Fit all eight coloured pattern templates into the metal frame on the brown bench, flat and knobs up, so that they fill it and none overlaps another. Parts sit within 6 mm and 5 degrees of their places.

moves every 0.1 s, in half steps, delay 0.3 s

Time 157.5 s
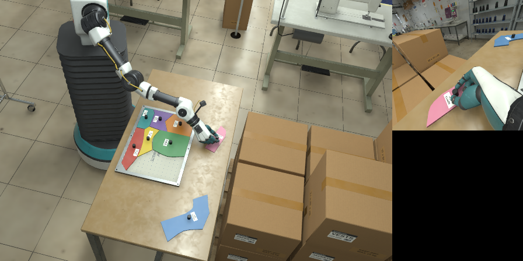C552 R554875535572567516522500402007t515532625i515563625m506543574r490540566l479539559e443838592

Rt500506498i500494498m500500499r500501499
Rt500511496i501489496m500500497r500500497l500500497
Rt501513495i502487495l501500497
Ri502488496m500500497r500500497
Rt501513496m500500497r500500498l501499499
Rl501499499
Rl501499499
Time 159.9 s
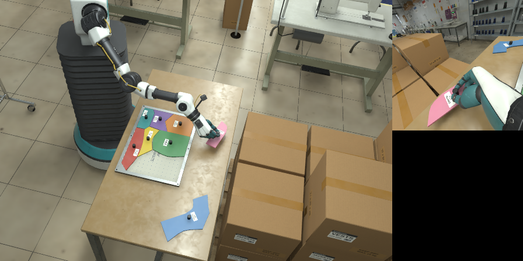C552 R554864535572567516522500402002t515535624i516560625m506544569r490540562l480538554e440837589

hold
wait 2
B499498500
B497494501
B496490502
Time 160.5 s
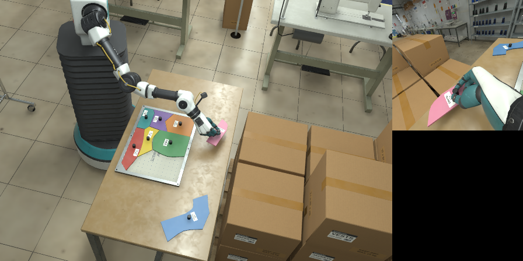C552 R554861535572567516522500402002t515535624i516560625m506544569r490540562l480538554e440836588

B494486502
B492481503
B490477503
B489474504
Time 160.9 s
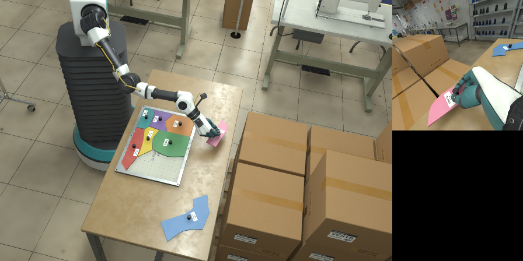C552 R553861533572567516522500403002t515535624i516560625m506544569r490540562l480538554e440836585

R496494502 B488472504
B486468505
B485466505
B484463506
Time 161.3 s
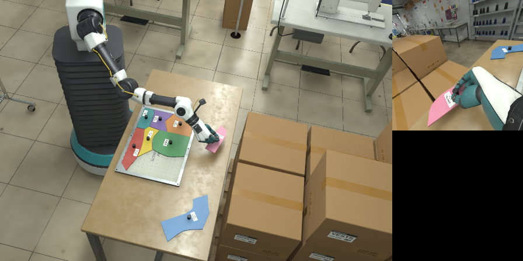C552 R552861524572567517523500403002t515535624i516560625m506544569r490540562l480538554e438836576

B484461506
B483460506
B482459506
B482458506
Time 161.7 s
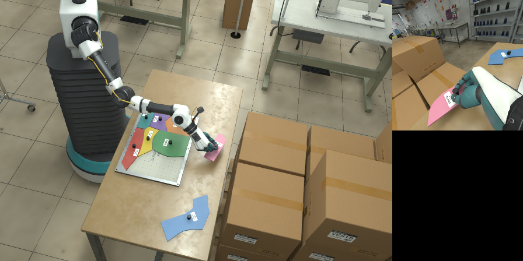C552 R550861511572567518525500403002t515535624i516560625m506544569r490540562l480538554e435836562

B482458507
R497496500 B483459507
B483459506
B483460506
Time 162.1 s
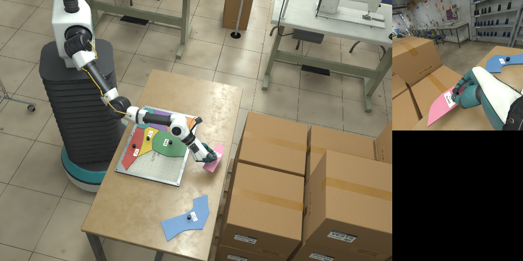C552 R548861495571567520527500404002t515535624i516560625m506544569r490540562l480538554e432836544

B483462506
B484464505
B485466505
B487469505
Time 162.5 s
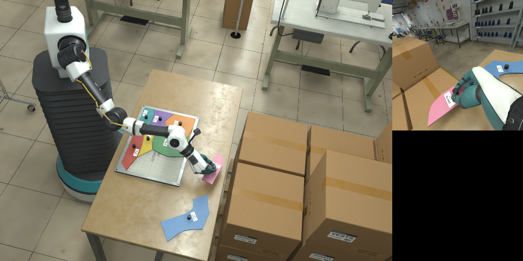C552 R547861480571567521529500404002t515535624i516560625m506544569r490540562l480538554e430836527

B488473504
B490476503
B491479503
B493483503
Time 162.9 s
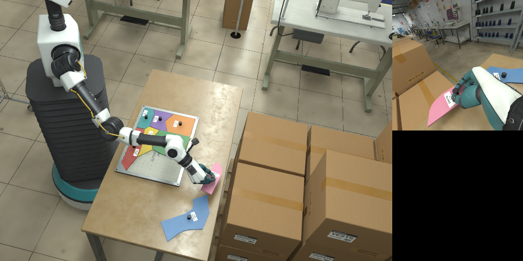C552 R545861468571567522530500405002t515535624i516560625m506544569r490540562l480538554e428836512

B495487502
B496491501
hold
B499498501
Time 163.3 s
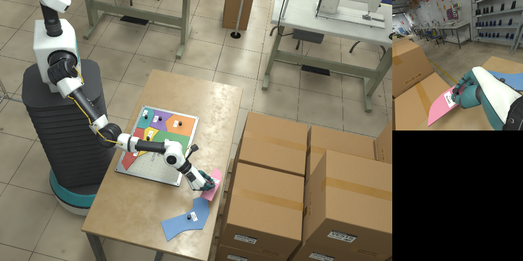C552 R545861460570567523531500405002t515535624i516560625m506544569r490540562l480538554e427836503

B498496501
B496492501
B494488502
B491484503
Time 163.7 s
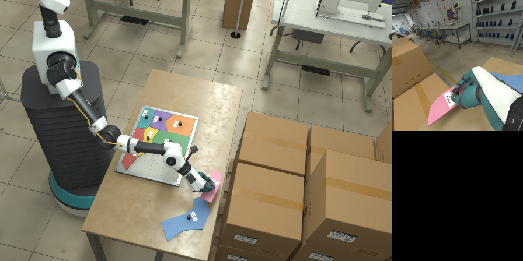C552 R545860459570567523531500405002t515535624i516560625m506544569r490540562l480538554e427836500

B489481503
B487477503
B486474504
B484471505
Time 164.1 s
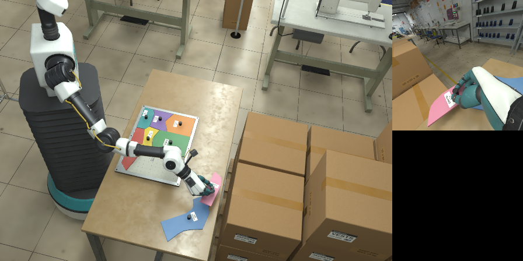C552 R544861454570567523532500405002t515535624i516560625m506544569r490540562l480538554e426836495

B483468505
B482466505
B481464506
B480463506
